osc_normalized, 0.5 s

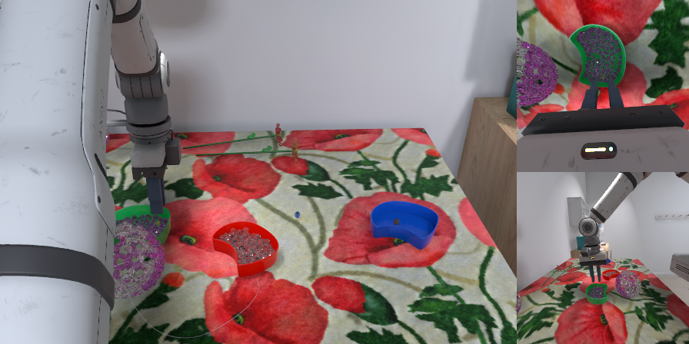R 29 592 59, 0 -10 -100, 0 100 -10, 17. Camera 182 -152 590, 2 84 -54, 100 -3 -1

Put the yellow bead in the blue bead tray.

[-0.048, -0.019, -0.129, 0.000, -0.001, -0.008, 0.73]
